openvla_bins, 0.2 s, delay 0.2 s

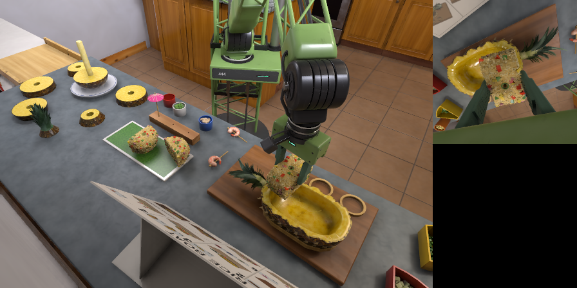R 175 69 649, 1 72 70, -66 -52 54, 56. Base. Camera 650, -1 -73 -69

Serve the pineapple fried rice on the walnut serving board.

135 137 126 129 124 125 112 128 128 128
